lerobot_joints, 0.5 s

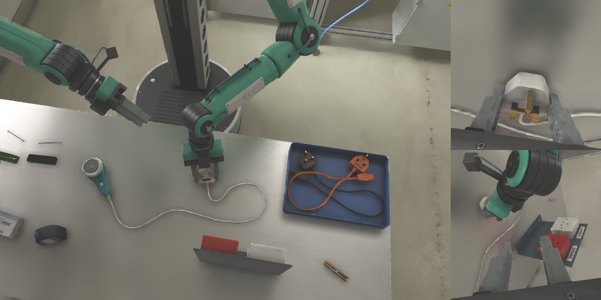R joints 74 27 -94 101 -108 27 -88, 579 98 1111, 21 79 -58, 15 56 82, 33. L joints 27 33 -48 91 20 -75 61, 618 254 874, 40 12 -91, -30 95 0, 48. Torso joints 835. Camera 964 375 1876, -40 -7 -91, -17 99 -1
{"right_j1.pos": 74.0, "right_j2.pos": 27.3, "right_j3.pos": -94.4, "right_j4.pos": 101.1, "right_j5.pos": -108.1, "right_j6.pos": 26.6, "right_j7.pos": -88.4, "right_grip.pos": 30, "left_j1.pos": 27.1, "left_j2.pos": 32.8, "left_j3.pos": -48.4, "left_j4.pos": 91.5, "left_j5.pos": 19.8, "left_j6.pos": -74.7, "left_j7.pos": 61.2, "left_grip.pos": 44, "t1.pos": 835.5}

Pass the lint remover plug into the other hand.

{"right_j1.pos": 73.9, "right_j2.pos": 26.9, "right_j3.pos": -94.4, "right_j4.pos": 100.6, "right_j5.pos": -108.1, "right_j6.pos": 26.5, "right_j7.pos": -88.5, "right_grip.pos": 30, "left_j1.pos": 27.5, "left_j2.pos": 39.7, "left_j3.pos": -42.2, "left_j4.pos": 99.8, "left_j5.pos": 37.7, "left_j6.pos": -71.2, "left_j7.pos": 49.7, "left_grip.pos": 35, "t1.pos": 835.4}
